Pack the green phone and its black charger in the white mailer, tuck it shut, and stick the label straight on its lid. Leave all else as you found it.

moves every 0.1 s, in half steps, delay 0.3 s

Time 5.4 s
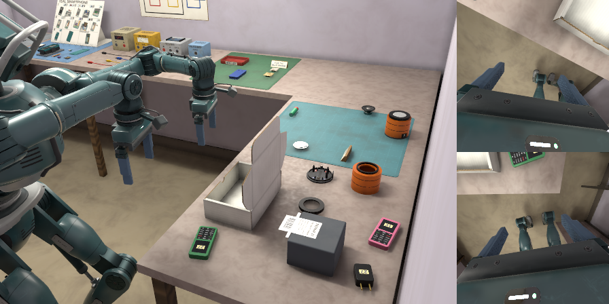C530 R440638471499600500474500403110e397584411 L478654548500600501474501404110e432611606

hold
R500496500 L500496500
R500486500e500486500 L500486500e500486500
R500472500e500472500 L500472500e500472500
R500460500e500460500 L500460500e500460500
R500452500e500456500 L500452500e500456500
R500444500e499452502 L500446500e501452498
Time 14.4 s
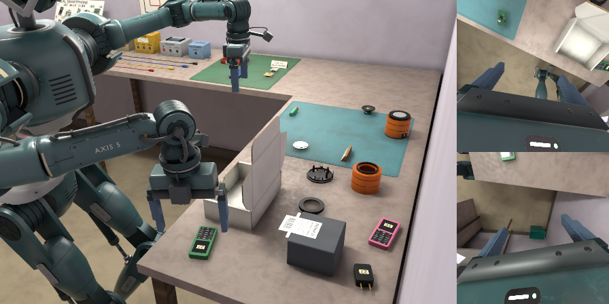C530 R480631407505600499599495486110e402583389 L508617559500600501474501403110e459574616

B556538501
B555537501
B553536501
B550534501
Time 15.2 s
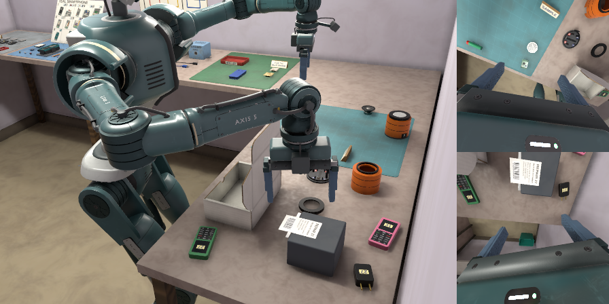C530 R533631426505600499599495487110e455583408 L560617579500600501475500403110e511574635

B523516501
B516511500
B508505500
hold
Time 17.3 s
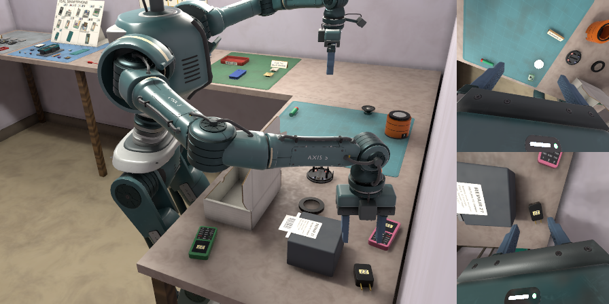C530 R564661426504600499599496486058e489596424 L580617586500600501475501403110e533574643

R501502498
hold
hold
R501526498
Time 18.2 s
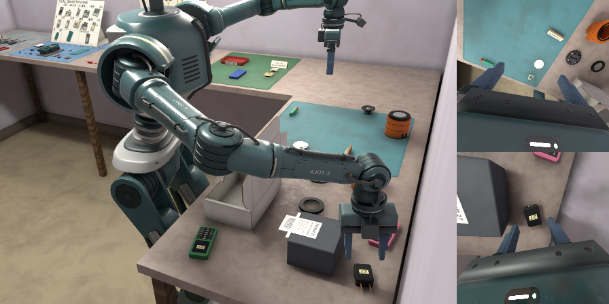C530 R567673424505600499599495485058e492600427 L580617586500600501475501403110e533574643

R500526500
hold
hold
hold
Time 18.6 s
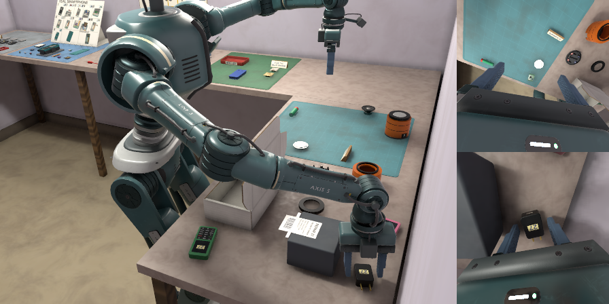C530 R567684424505600499599495484057e494606431 L580617586500600501475501403110e533574643

hold
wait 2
R500476500
R497450501
R492428503e482460469
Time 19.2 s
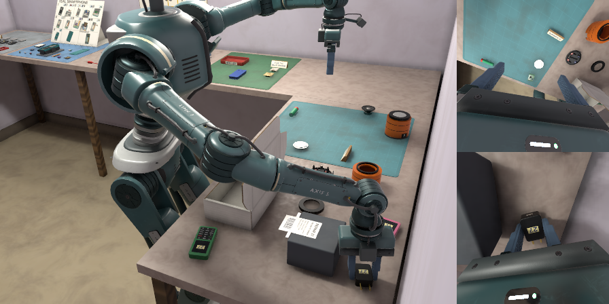C530 R567686424505600499599495484037e494607432 L580617586500600501475501403110e533574643

R486418506
R477416511
R470422516
R469438518
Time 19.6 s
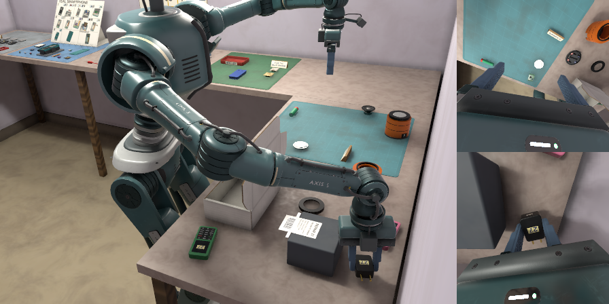C530 R566677424506600499599494484037e492602428 L580617586500600501475501403110e533574643

R472454515
R481474511
R490486506
hold
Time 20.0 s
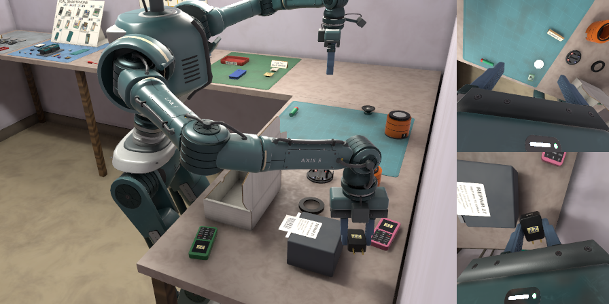C530 R561661427506600499599494484037e485595421 L580617586500600501475501403110e533574643

R499498502
hold
R500500500
B499500499
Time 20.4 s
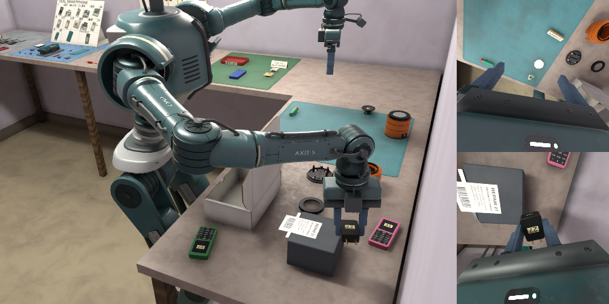C530 R558658429505600499599495485037e482593419 L580617586500600501475501403110e533574643

B492499494
B479498485
B464498474
B451497465
B443497458
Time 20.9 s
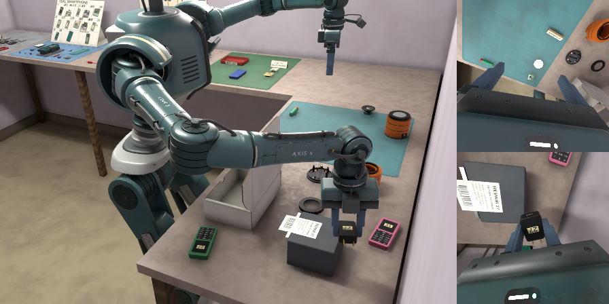C530 R555658428505600499598495483037e480593419 L579618585499600501474500403110e533574643

B439497455
B440497456
B445497460
B454498467
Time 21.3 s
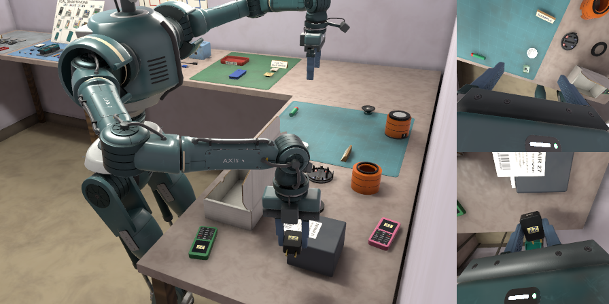C530 R527658422505600499597495475037e450593420 L564617576500600501465501406110e523574638

B467498476
B483499487
hold
hold
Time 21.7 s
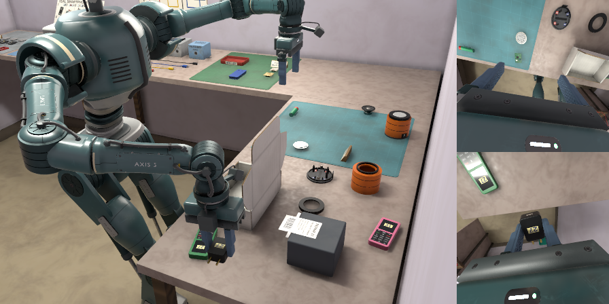C530 R485657418505600498593494463037e412593425 L542617567500600501454501411110e511574633

hold
hold
hold
hold
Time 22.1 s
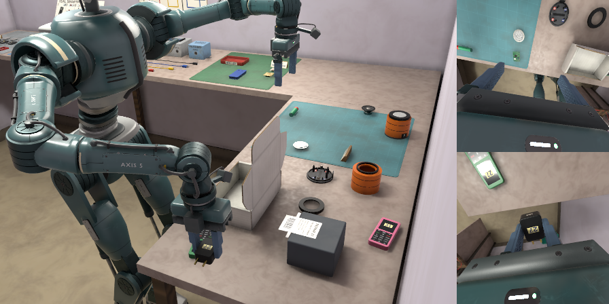C530 R482658418505600498592495461037e405593427 L541617566500600501453501412110e509574632

hold
R501502538500510500500
R501506579500522500500
R504508612500534500500
R508508627502546501500
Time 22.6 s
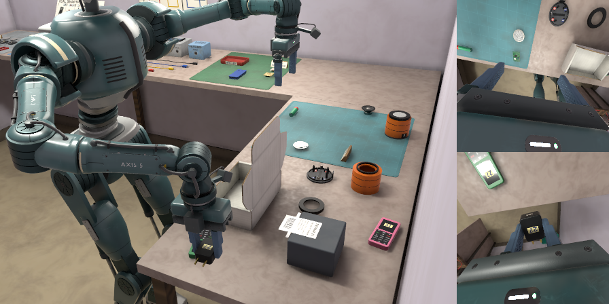C530 R482658418505600498592495461037e406593427 L540617566500600501453501412110e509574632

R512506636502556501500e539510515
R515506635500562500500e554510523
R519504635500564500500e563514530
R522506634500562500500e573522541
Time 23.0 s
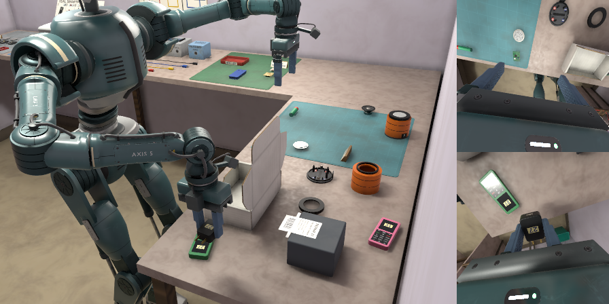C530 R482659439504600497581495441037e408596428 L540617566500600501453501412110e509574632

R534508632501554498500e581522552
R543510623501544498500e585520563
R547512593500526500500e574518562
R544510563e553510549
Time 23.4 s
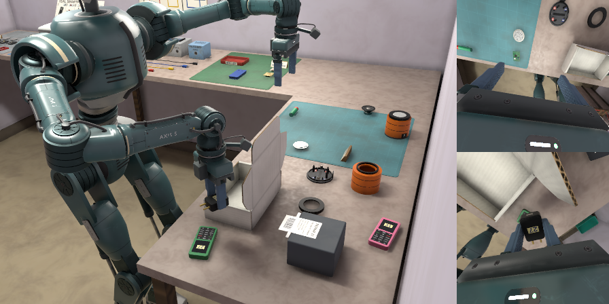C530 R486660468502600495547495412037e421599434 L540617566500600501453501412110e509574632

R532508534501502498500
R518504518
R508502506
R504500502
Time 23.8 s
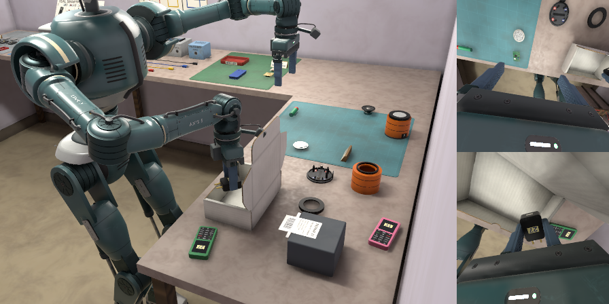C530 R495662487501600495528494404037e436602446 L540617566500600501453501412110e509574632

hold
R500500500
R500506500
R501532498
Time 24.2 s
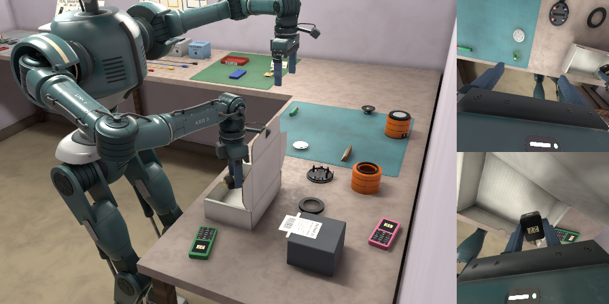C530 R498663490502600495528495404037e438602449 L540617566500600501453501412110e509574632

R501560498500498500500
R498576499
R500576500
R500562500
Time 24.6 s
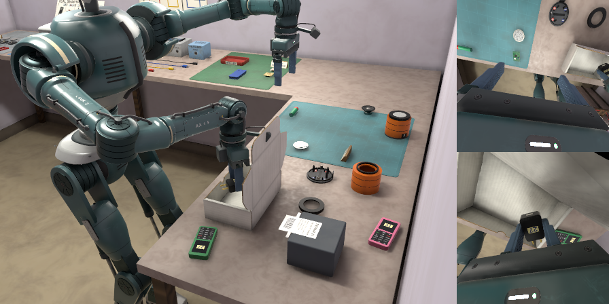C530 R499666490502600495528495404037e438604449 L540617566500600501453501412110e509574632

R500542500
R501524498
R500512500500500500514
hold
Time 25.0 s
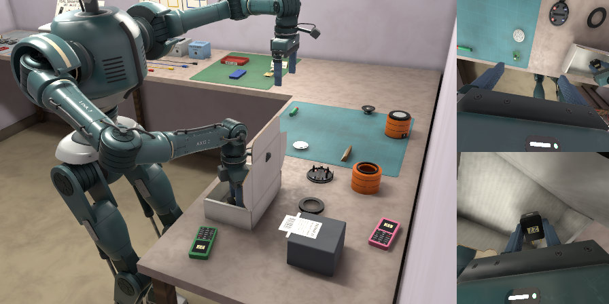C530 R498682490502600495529495404037e437611452 L540617566500600501453501412110e509574632

hold
hold
hold
hold
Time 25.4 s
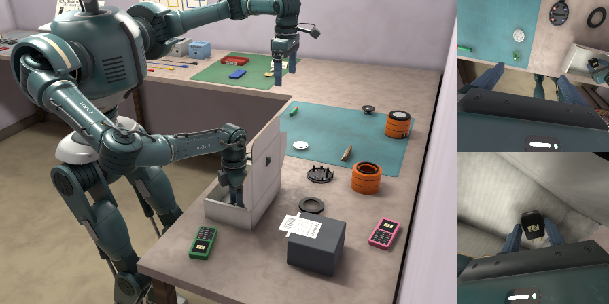C530 R498684490502600495529495404051e437613453 L540617566500600501453501412110e509574632

R500472500e504480493
R500442500500498500526
R496418498500486500500
R485414495501472503500
R458424477502454505500
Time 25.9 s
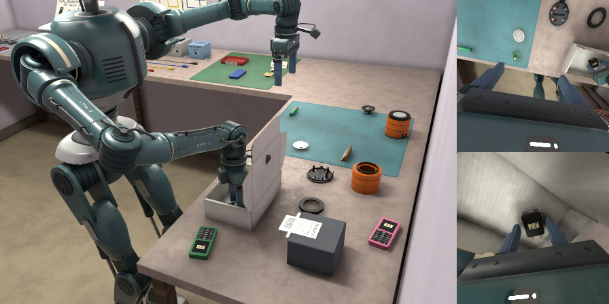C530 R498682490502600495529495404051e437611452 L540617566500600501453501412110e509574632

R430444456502438505500
R427478427503430504500
R439508404503430504500e415480437
R449528392503432504500
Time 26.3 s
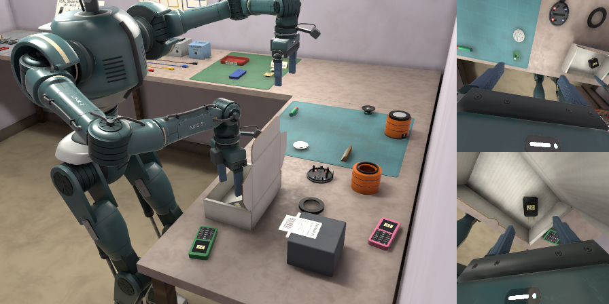C530 R494665488501600496547496412077e435603446 L540617566500600501453500412110e509574632

R457532393503434504500
R465528415503444504500
R473522439501458503500
R483514462499474502500
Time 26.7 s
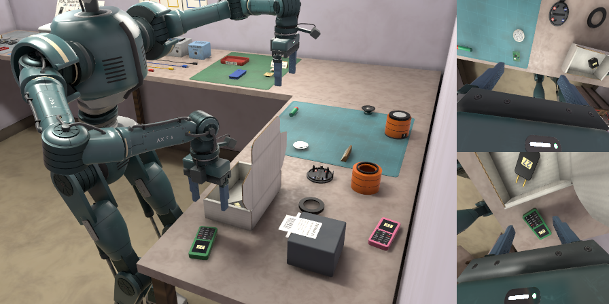C530 R480665467501600499587498450077e418599433 L540617566500600501453500412110e509574632

R492508480500486500500
R497504492500494500500
hold
R500500500
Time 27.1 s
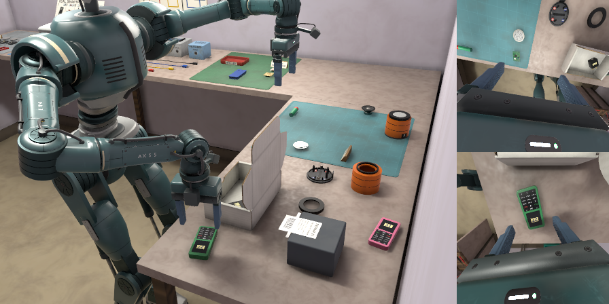C530 R475669456500600500597500474077e408599429 L540617566500600501453500412110e509574632

hold
R500504500
R499524497
R498546495
R497556496
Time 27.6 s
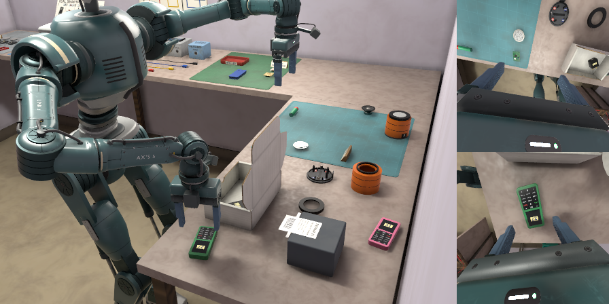C530 R474670455500600500597500477077e407599428 L540617566500600501453501412110e509574632

R498554499
R501546498
R502538501500500500460
R502522501
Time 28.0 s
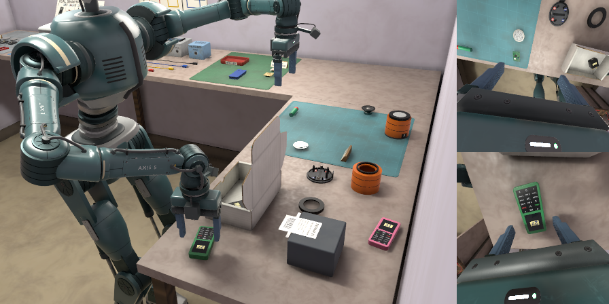C530 R474679455500600500597500477077e407602429 L540617566500600501453501412110e509574632

hold
hold
hold
hold
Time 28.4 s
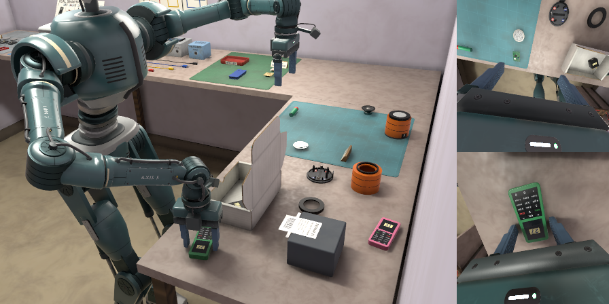C530 R474686455500600500597500477064e409606431 L540617566500600501453501412110e509574632

hold
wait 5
R500472500500504500500e496482494
R501442503500512500500e494472490
R506420514500534500500e500466491
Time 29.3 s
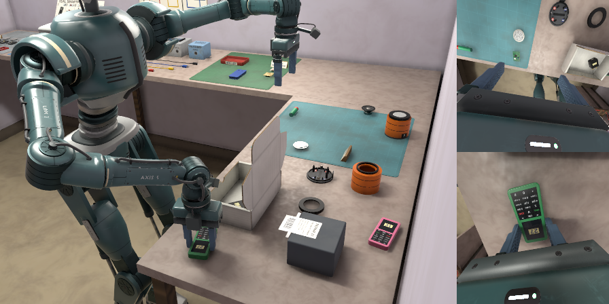C530 R474685455500600500597500477049e409606431 L540617566500600501453501412110e509574632

R510414534500558500500
R519414561500570500500
R524428586500574500500
R532454601501576498500
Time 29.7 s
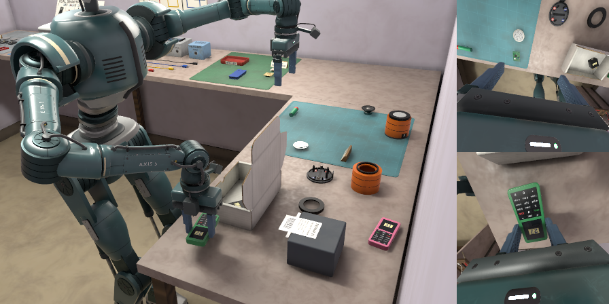C530 R475676456500600500594500466049e408601429 L540617566500600501453501412110e509574632

R535476607501576498500
R536496610502576501500e577512548
R541506606500576500500
R549510594501576498500
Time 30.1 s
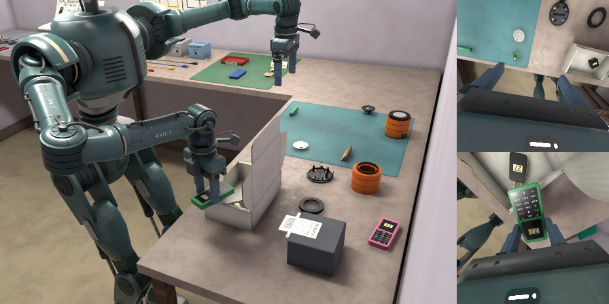C530 R480661472500600499564499423049e417599432 L540617566500600501453501412110e509574632

R555510582501576498500
R564508573501576498500
R566508565501572498500
R556506553501558498500
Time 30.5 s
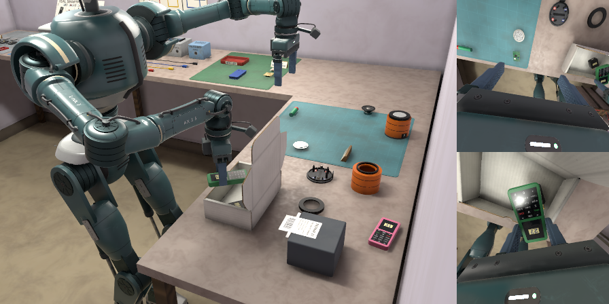C530 R490661496500600500507500400049e434602444 L540617566500600501453501412110e509574632

R544506538501542498500
R527504522501526498500
R514502512501514498500
R506500505
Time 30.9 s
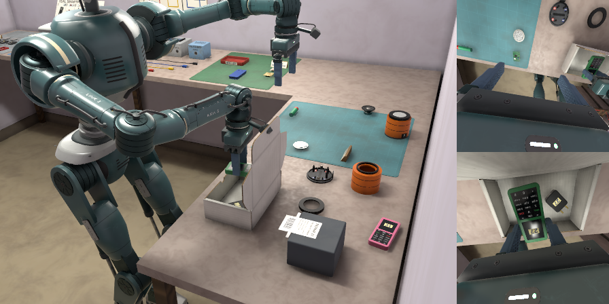C530 R503663508499600500461500408049e445606459 L540617566500600501453501412110e509574632

hold
hold
hold
R501532498
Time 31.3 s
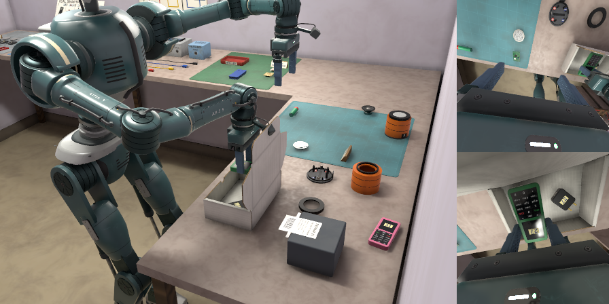C530 R506664511500600500453500412049e448606464 L540617566500600501453501412110e509574632

R501564498498498499500e497522510
R500582500e496532516
R502578501e495530515
R500564500
R500544500
